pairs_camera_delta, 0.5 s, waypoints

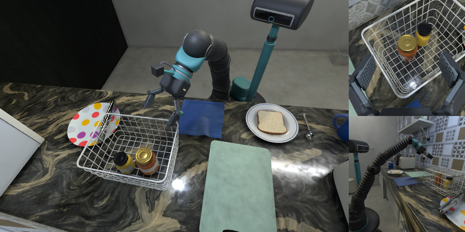R -53 1 513, -50 85 18, -71 -52 48, 96. Camera 636, -10 -60 -79

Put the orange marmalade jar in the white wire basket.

done
